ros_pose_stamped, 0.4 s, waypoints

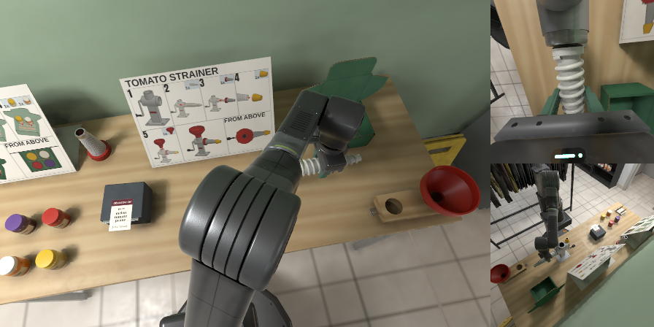R 468 -368 146, 0 -1 -100, 100 1 0, 45. Base. Camera 184 -136 844, 42 -4 -90, -16 -99 -3
pose: {position: {x: 0.4683, y: -0.3681, z: 0.1457}, orientation: {x: 0.705, y: 0.709, z: -0.003, w: 0.002}}
gripper: {position: 0.0454}
base: {forward: 0.0000, left: 0.0000, turn_left: 0.000}

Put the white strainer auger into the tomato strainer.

pose: {position: {x: 0.4684, y: -0.3591, z: 0.1461}, orientation: {x: 0.705, y: 0.709, z: -0.003, w: 0.001}}
gripper: {position: 0.0355}
base: {forward: 0.0000, left: 0.0001, turn_left: 0.000}
